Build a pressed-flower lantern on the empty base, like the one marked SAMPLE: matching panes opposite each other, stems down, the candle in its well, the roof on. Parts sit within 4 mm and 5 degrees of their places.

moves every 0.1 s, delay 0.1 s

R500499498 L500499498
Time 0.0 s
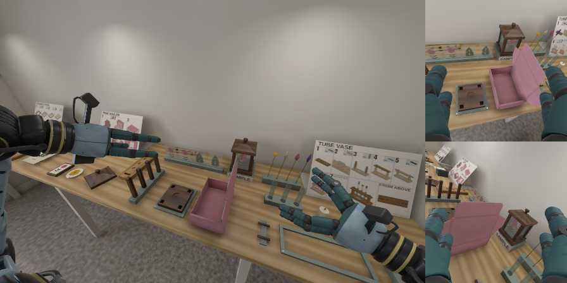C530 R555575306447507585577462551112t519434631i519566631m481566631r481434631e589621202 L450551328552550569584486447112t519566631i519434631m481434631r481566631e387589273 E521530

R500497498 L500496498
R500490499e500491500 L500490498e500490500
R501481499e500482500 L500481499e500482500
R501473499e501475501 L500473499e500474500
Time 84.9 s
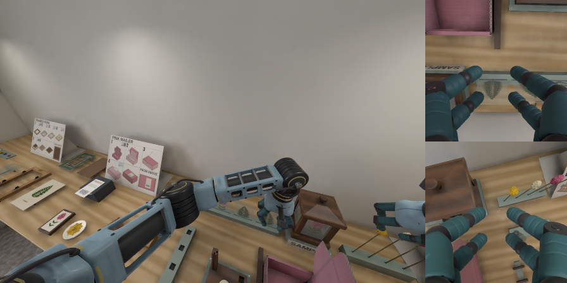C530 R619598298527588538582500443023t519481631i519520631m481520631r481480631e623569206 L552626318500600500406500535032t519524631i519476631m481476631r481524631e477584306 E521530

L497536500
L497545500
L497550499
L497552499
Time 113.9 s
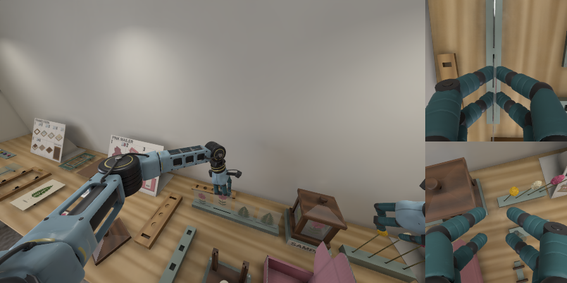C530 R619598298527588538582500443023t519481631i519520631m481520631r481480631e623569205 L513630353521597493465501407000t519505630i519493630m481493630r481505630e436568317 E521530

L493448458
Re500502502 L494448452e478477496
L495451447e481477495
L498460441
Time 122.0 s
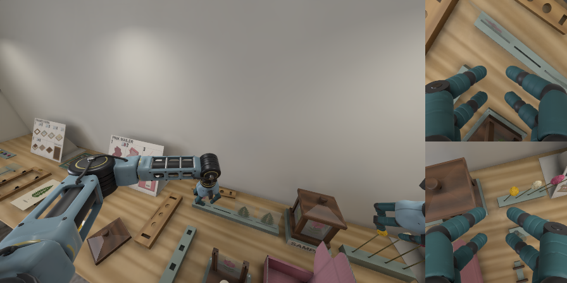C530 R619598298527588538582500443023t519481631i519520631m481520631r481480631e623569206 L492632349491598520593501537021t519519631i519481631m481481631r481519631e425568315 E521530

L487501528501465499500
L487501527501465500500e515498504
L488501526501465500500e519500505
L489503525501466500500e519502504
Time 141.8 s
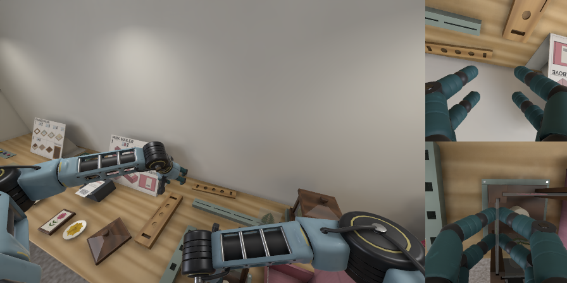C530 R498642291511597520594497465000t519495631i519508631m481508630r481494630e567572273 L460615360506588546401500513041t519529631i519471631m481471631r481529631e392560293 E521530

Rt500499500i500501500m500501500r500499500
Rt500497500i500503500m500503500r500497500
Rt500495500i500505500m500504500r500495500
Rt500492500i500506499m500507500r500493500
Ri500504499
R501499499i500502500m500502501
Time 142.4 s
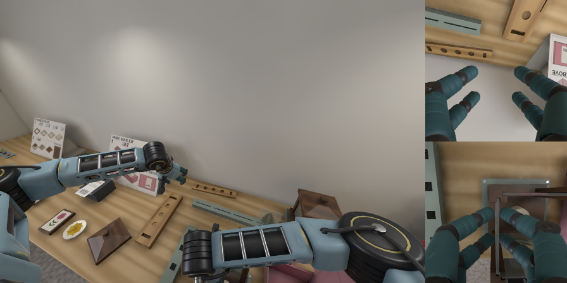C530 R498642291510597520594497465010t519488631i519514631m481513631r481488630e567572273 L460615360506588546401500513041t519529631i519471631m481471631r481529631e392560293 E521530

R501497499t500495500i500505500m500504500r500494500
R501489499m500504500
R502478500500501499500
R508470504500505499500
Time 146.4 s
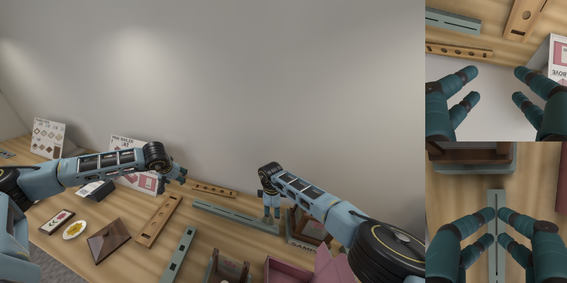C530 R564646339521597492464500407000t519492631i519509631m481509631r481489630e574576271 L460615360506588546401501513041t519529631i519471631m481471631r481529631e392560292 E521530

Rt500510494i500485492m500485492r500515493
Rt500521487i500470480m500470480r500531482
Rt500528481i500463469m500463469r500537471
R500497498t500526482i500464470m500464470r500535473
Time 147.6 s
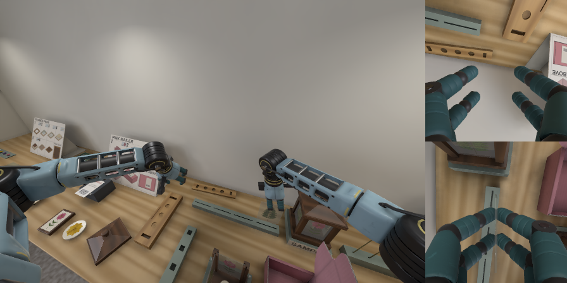C530 R559625332523597498486501401000t519494629i519506630m481506630r481493629e586565267 L460615360506588546401501513041t519529631i519471631m481471631r481529631e392560292 E521530

R474451461499465500500
R472455459499464500500
R471463457498464500500
R469471454498464500500
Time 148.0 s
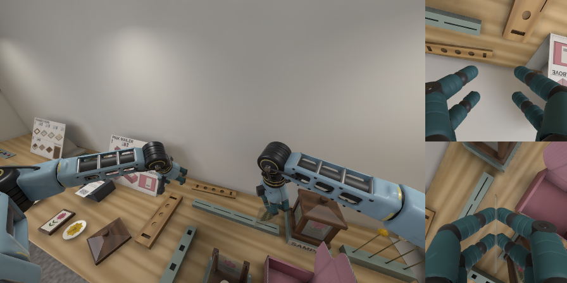C530 R550610321522597507525502403000t519494629i519506630m481506630r481493629e592559264 L460615360506588546401501513041t519529631i519471631m481471631r481529631e392560292 E521530

R467481450498464500500
R465490447498464500500
R464496444498464500500
R463499443499464500500
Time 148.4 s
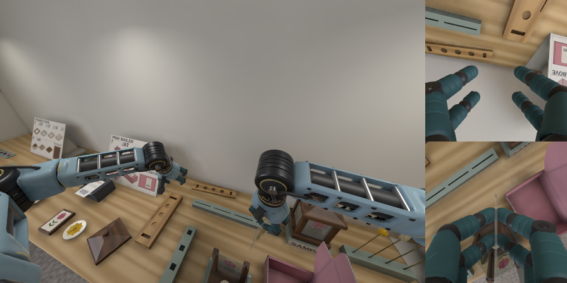C530 R536603301517597517569500428000t519494629i519506630m481506630r481493629e596555261 L460615360506588546401501513041t519529631i519471631m481471631r481529631e392560293 E521530

R464500445499465500500
R467502451498468501500
R476506464498477501500
R485510477498486501500
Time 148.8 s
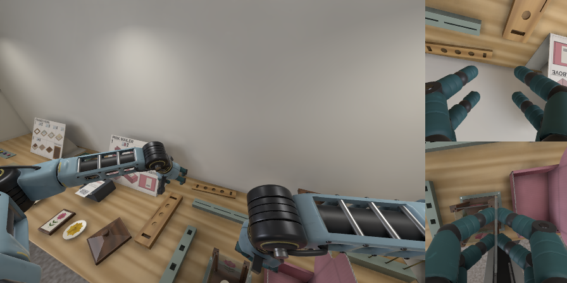C530 R524604284510597522591500459000t519494629i519506630m481506630r481493629e594555263 L460615360506588546401501513041t519529631i519471631m481471631r481529631e392560293 E521530

R493509488
hold
hold
R501499498500500500500
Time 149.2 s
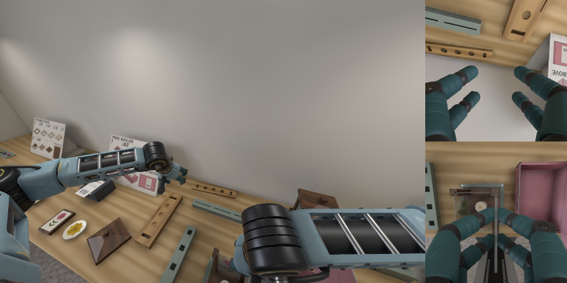C530 R522606282508597521593500464000t519494629i519506630m481506630r481493629e593556263 L460615360506588546401500513041t519529631i519471631m481471631r481529631e392560293 E521530

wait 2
R499501499500499499500t499525484
R498502499
R498503499500499499500
R499503498500499499500
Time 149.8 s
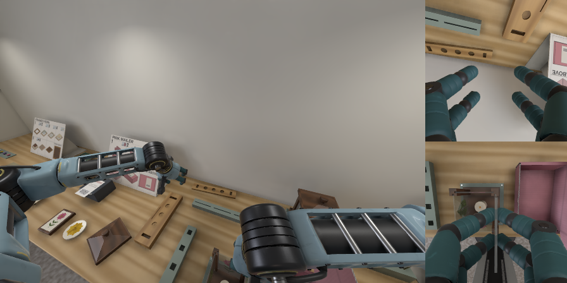C530 R521607282509597521594499465000t518494629i519506630m481506630r481493629e592556264 L460615360506588546401500513041t519529631i519471631m481471631r481529631e392560293 E521530

R500504498
R501505498
R501506499
R501507499
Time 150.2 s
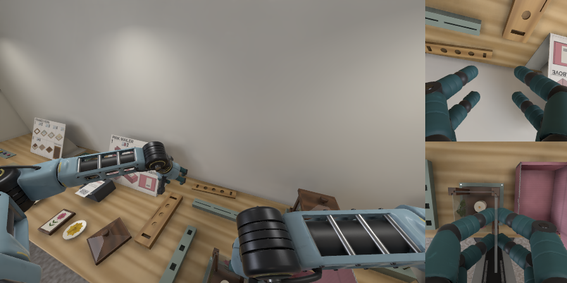C530 R521609282510597521594498466000t518494629i519506630m481506630r481493629e592557264 L460615360506588546401500513041t519529631i519471631m481471631r481529631e392560293 E521530

hold
hold
hold
R501508498
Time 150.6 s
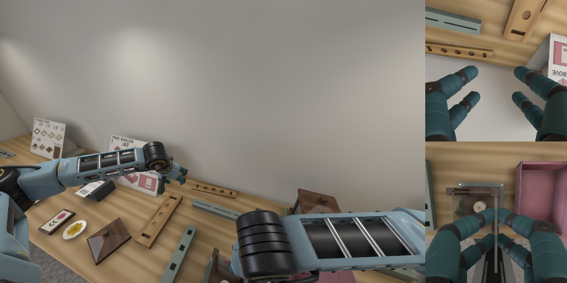C530 R521610282510597521594498466000t518494629i519506630m481506630r481493629e592558264 L460615360506588546401500513041t519529631i519471631m481471631r481529631e392560293 E521530

R501518498
R501528498
R501533499
R500536499
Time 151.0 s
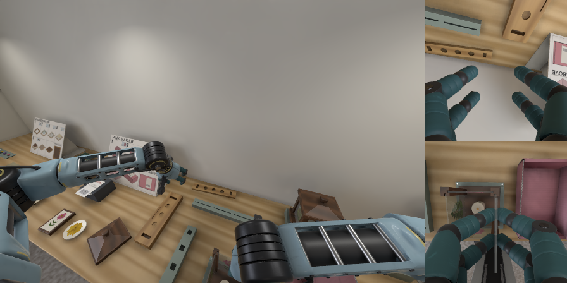C530 R521619282510597521594498466000t518494629i519506630m481506630r481493629e592562264 L460615360506588546401500513041t519529631i519471631m481471631r481529631e392560293 E521530

R500537498
R500537498
R501536498
R501530498
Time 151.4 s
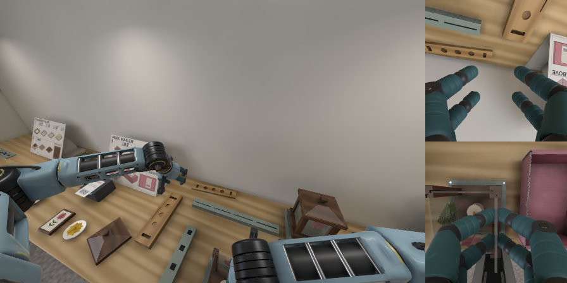C530 R521633282510597521594498466000t518494629i519506630m481506630r481493629e591568264 L460615360506588546401500513041t519529631i519471631m481471631r481529631e392560293 E521530

R501523498
R501517498
R500513499
hold
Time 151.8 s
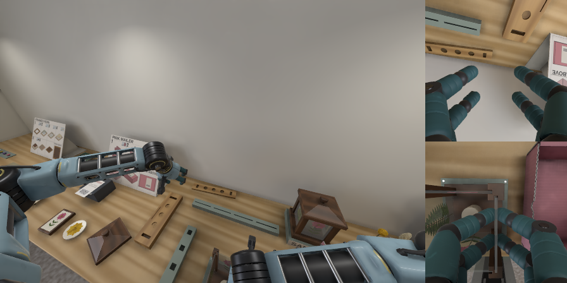C530 R521641282510597521594498466000t518494629i519506630m481506630r481493629e591572264 L460615360506588546401500513041t519529631i519471631m481471631r481529631e392560293 E521530

R500503499
hold
R501500498
hold
Rt500519489i500471479m500471479r500527481
Rt500507497i500489495m500489495r500510495
Rt500499500i500501500m500501500r500499500
Rt500497500i500503500m500503500r500497500
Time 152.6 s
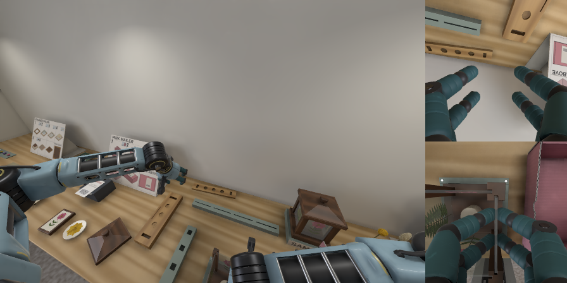C530 R521642282510597521594498466000t519493630i519508630m481507630r481492629e591572264 L460615360506588546401500513041t519529631i519471631m481471631r481529631e392560293 E521530

Rt500496500i500503500m500504500r500497500
hold
Rt500499500
Rt500498500i500503500m500503500r500498500
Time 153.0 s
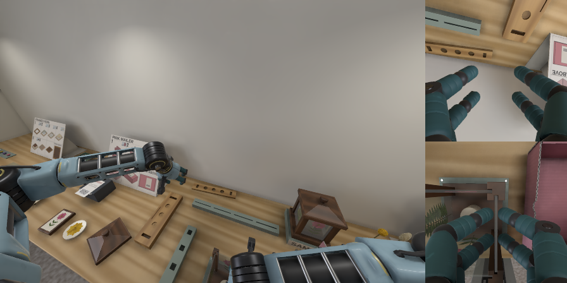C530 R521642282510597521594498466005t519489630i519510630m481510630r481489629e591573264 L460615360506588546401500513041t519529631i519471631m481471631r481529631e392560293 E521530

R501498499t500493501i500508501m500508501r500493502 L499499497500499500500
R501490499t500493501 L492499490499497500500
R501479499t500495501r500494501 L483499482497494501500
R503465499t500497500i500503500m500503500 L478499478496492501500
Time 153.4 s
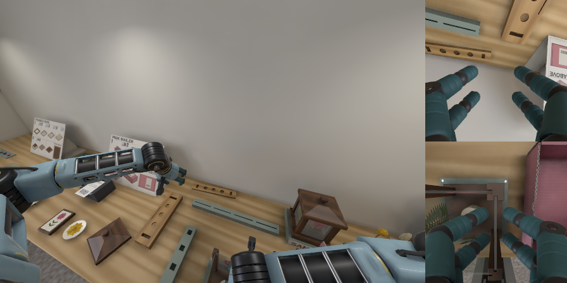C530 R521640282509597521594498466017t519483631i519517631m481517631r481484631e591572264 L458615358505589546401501510041t519529631i519471631m481471631r481529631e391560292 E521530

R508454499501501500500 L478499479496492500500
R520447500502503499500t500499500 L486499486
R531444501503504499500 L494499493499497500500
R539443502504505498500
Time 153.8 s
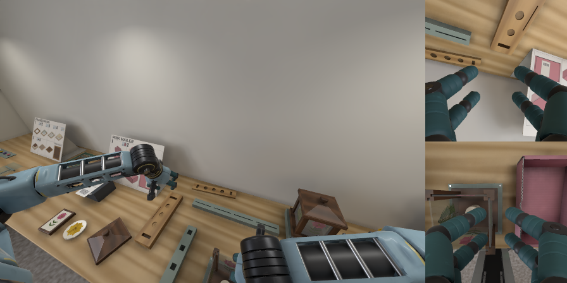C530 R528620282510597523593499463022t519481631i519519631m481519631r481481631e598562261 L451615352502590543400501502041t519529631i519471631m481471631r481529631e387561286 E521530

R543443502504505498500
R547446502504505498500
R551450502504505498500
R557456502504505497500
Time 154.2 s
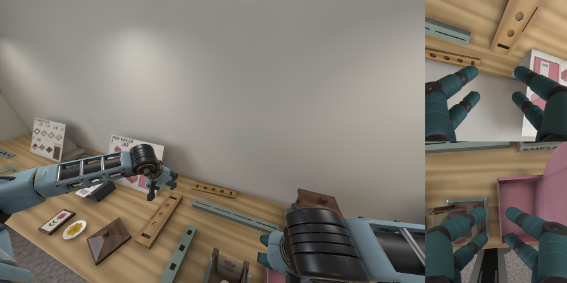C530 R544601283513595528591500458022t519481631i519519631m481519631r481481631e610553247 L451615352501591542400501502041t519529631i519471631m481471631r481529631e387561285 E521530

R562462503504505497500
R566469503505505497500
R568475504505506497500
R569480504505506497500
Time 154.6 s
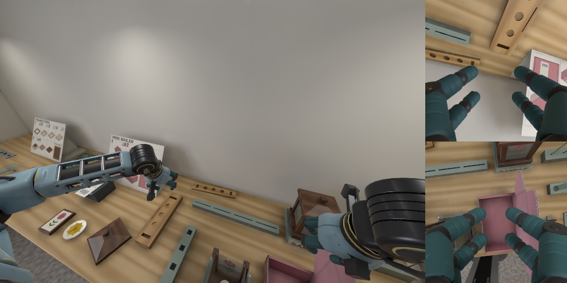C530 R567588285517593532588500452022t519481631i519519631m481519631r481481631e620552226 L451615352501591542400501502041t519529631i519471631m481471631r481529631e387561286 E521530

R570483504505506497500
R571486504504506496500
R571488503504506496500
R568490503504505496500
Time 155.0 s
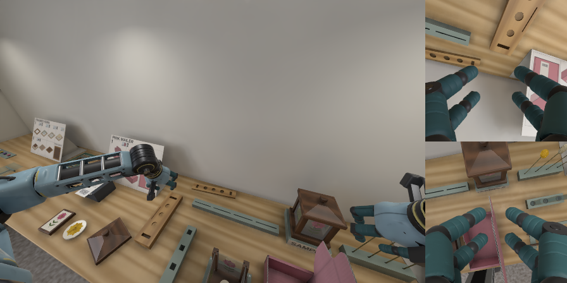C530 R592583287522591536584500446022t519481631i519519631m481519631r481481631e623555209 L451615352501591542400501502041t519529631i519471631m481471631r481529631e387561286 E521530

R562491503504504497500
R548493502503504497500
R534495501
R519497500
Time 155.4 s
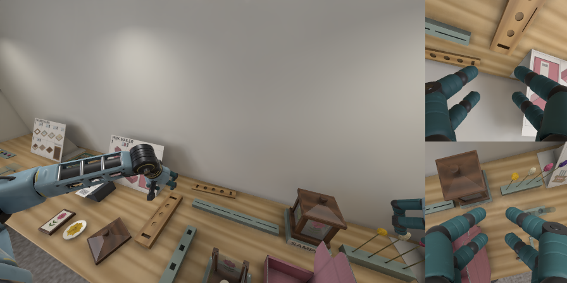C530 R609580288526589538582500443022t519481631i519519631m481519631r481481631e623557201 L451615353501591542400501502041t519529631i519471631m481471631r481529631e386561286 E521530

R508498500501501499500 L499500499
hold
hold
R499500498
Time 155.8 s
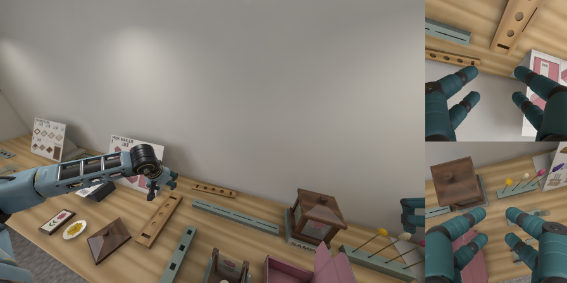C530 R613580288527588538582500442022t519481631i519519631m481519631r481481631e623557199 L451615352501591542400501502041t519529631i519471631m481471631r481529631e387561286 E521530

hold
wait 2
R499500500
L498500499
hold
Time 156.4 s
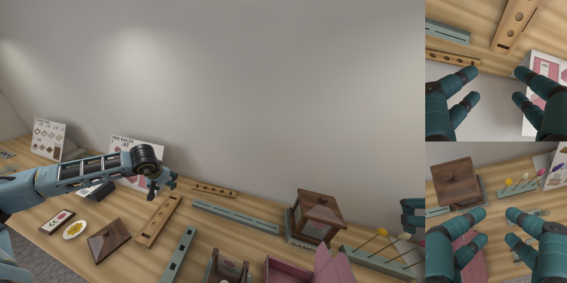C530 R612580288527588538581500442022t519481631i519519631m481519631r481481631e623557200 L451615352501591542400501502041t519529631i519471631m481471631r481529631e387561286 E521530

hold
L500499499
hold
hold
B498502500
